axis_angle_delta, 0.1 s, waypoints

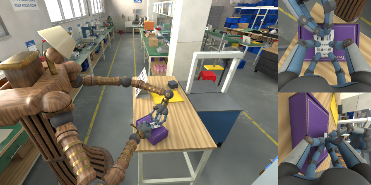R 674 -121 122, 61 68 -41, 77 -37 52, 6, tips 0 -13 179, 12 0 179, 0 13 179, -12 0 180. L 740 -90 129, -43 -18 -88, -85 41 33, 45, tips 0 32 179, 32 0 179, 0 -32 179, -32 0 179. Base. Camera 395 -914 1019, 19 82 -54, 97 -23 0

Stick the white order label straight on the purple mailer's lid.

right position: 0.0 0.0 0.0; gripper: 0.0; thumb: 0.0 0.1 0.0; index: -0.2 0.0 -0.1; middle: -0.1 -0.2 -0.1; ring: 0.3 -0.1 -0.2
left position: -0.1 -0.1 -0.7; rotation: 0.62 -0.40 0.67 0.4; gripper: 4.4; thumb: 0.0 0.0 0.0; index: 0.0 0.0 0.0; middle: 0.0 0.0 0.0; ring: 0.0 0.0 0.0
base: 0.0 0.0 0.0
